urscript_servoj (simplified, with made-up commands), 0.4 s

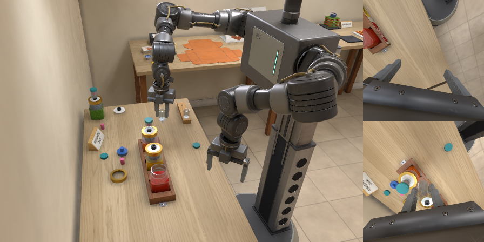R joints 99 14 -110 94 -71 8 110, 532 -113 1085, 0 1 -100, -86 51 1, 31. L joints 111 44 -126 125 -64 1 -151, 430 310 1093, 0 0 -100, -68 73 0, 110. Torso joints 906. Base. Camera 838 982 1832, -28 -77 -57, -94 33 1
right: servoj([1.7296, 0.2400, -1.9276, 1.6344, -1.2367, 0.1369, 1.9237])
right: rq_move(182)
left: servoj([1.9382, 0.7684, -2.2007, 2.1782, -1.1236, 0.0120, -2.6325])
left: rq_move(0)
set_torso([0.906])
set_base([0.000, 0.000, 0.0000])

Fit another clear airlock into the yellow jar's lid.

right: servoj([1.7028, -0.0351, -1.9899, 1.1731, -1.2216, 0.2832, 1.7515])
right: rq_move(194)
set_base([0.000, 0.000, 0.0001])
